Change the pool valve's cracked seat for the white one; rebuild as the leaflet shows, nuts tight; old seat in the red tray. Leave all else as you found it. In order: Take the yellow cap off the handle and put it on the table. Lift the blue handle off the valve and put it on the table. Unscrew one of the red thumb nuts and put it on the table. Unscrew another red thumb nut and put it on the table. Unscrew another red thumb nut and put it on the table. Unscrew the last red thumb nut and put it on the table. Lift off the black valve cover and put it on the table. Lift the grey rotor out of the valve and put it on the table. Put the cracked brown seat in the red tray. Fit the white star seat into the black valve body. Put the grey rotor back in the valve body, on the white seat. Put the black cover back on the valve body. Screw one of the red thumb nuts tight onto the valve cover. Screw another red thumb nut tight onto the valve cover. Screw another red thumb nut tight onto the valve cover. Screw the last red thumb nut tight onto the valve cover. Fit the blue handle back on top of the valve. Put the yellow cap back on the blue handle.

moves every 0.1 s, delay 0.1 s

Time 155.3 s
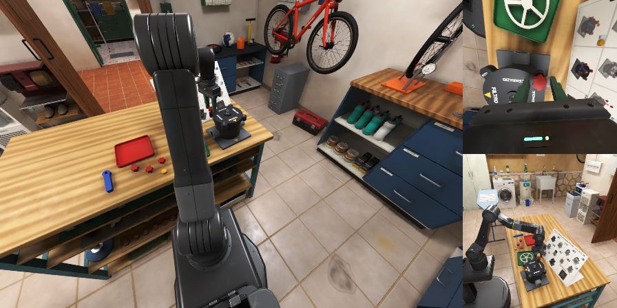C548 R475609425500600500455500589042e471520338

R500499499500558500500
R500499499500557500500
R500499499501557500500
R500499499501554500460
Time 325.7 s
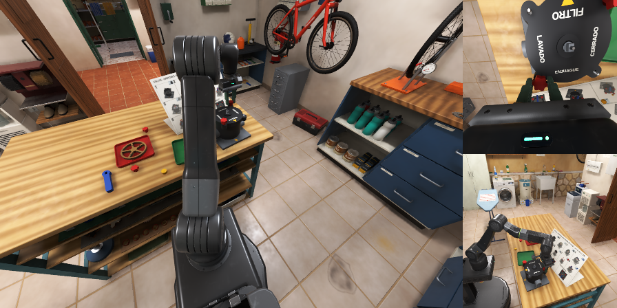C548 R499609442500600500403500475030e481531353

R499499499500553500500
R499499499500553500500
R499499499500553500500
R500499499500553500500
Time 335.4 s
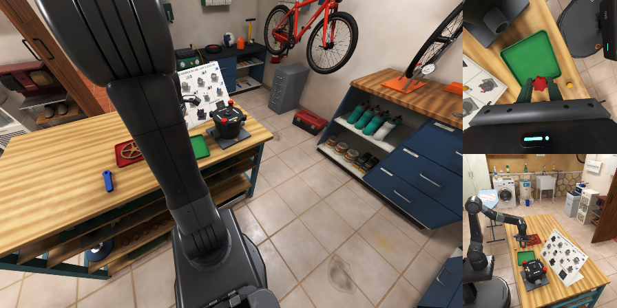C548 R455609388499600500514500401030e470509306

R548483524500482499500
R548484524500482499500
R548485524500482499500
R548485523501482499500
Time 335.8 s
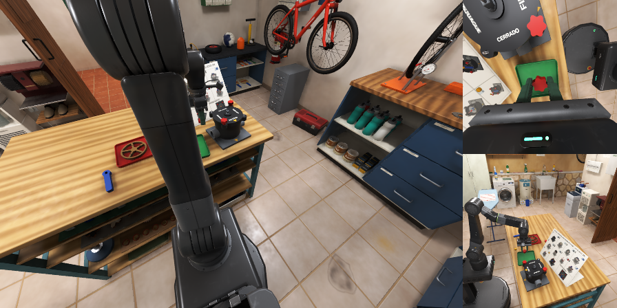C548 R476602398500600500540500408030e474510311

R548486523501482499500
R549488523500482499500
R549490523500482500500
R549492524501482500500
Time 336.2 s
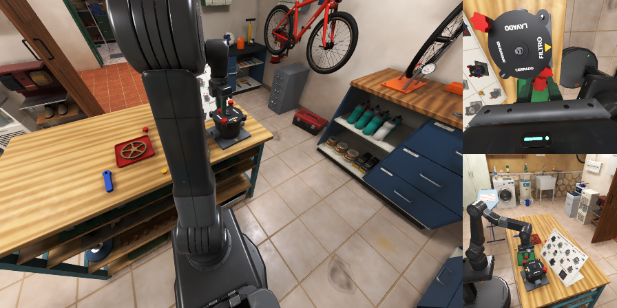C548 R497597408499600500563500423030e479512320

R549496523501482499500
R547505522500482499500
R541513519500483499500
R526519512500488500500
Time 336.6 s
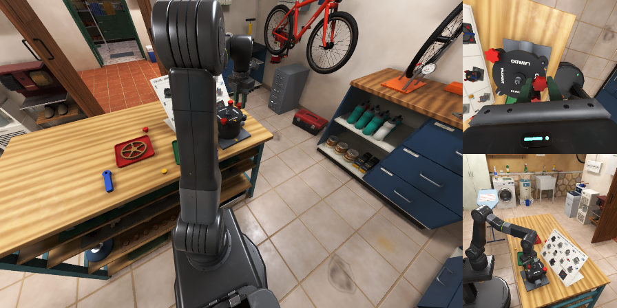C548 R515599417500600500580500440030e486517332

R510519504501494500500
R501512499
hold
hold
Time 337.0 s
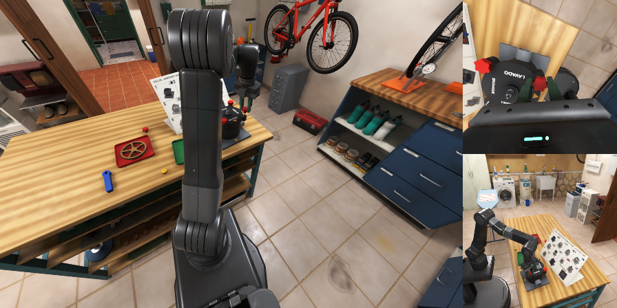C548 R517605418500600500583500444030e487519335

R499499499
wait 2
R498499498
hold
R498499498
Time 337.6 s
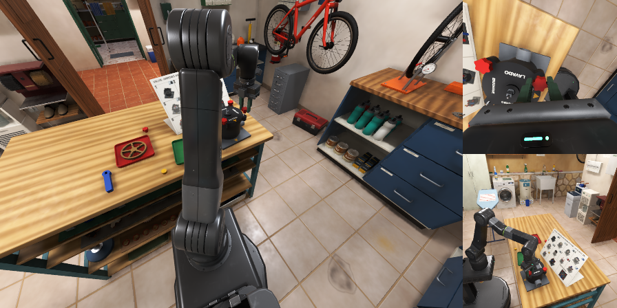C548 R517605418500600500583500444030e487519334

hold
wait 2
R499500499
R499502499
R499504499
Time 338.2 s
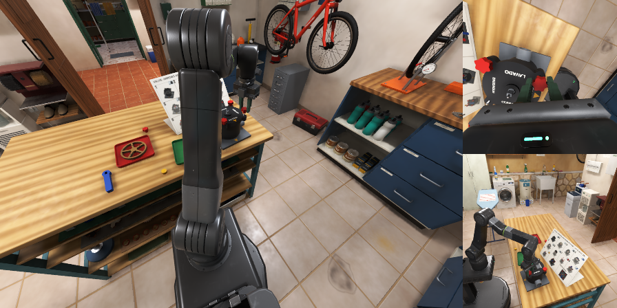C548 R517605418500600500583500444030e487519335

R499504499
R500505499
R500506499
hold
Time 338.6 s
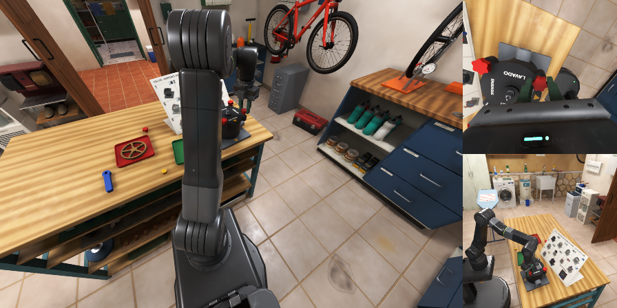C548 R517608418500600500583500444030e487519335

R500501498
hold
hold
R500500498500524500500
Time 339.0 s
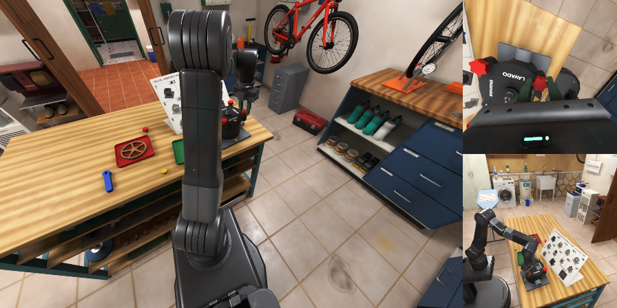C548 R517608418500600500580500440030e487519335

R500500498500549500500
R500500499500558500500
R499500499500558500500
R499500499500559500500
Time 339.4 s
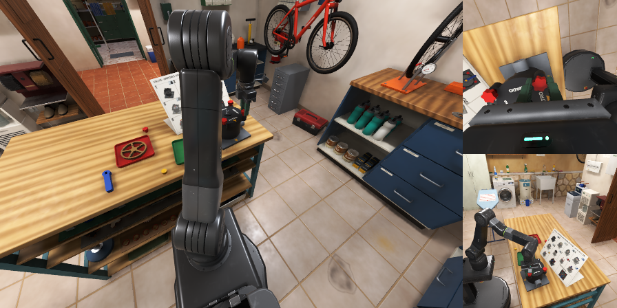C548 R517608418500600500507500400030e487519335

R499500499500559500500
R499500500500559500500
R499500500500559500500
R500500501500558500500
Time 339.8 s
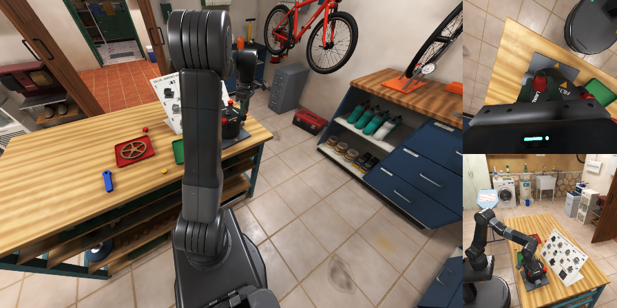C548 R517608418500600500434500425030e487519336

R500500501500558500500
R500500501500559500500
R500500501501559500500
R500500502501559500500
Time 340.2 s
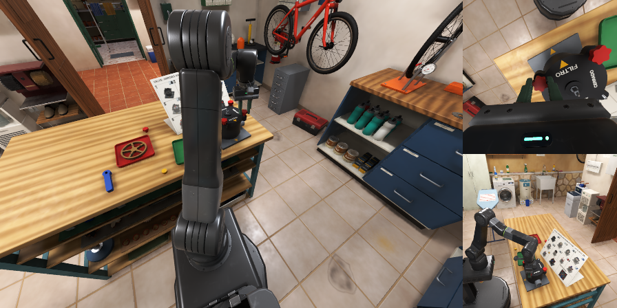C548 R517609418500600500400500503030e487519336

R501500502501559500500
R501500502501559500500
R502500502501559500500
R502500501501559500500
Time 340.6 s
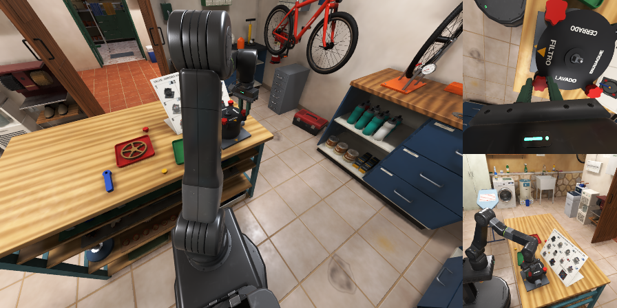C548 R516609418500600499439500579030e487519336

R502500501501559500500
R502500501501558500500
R503500500501558499500
R503500500500559499500
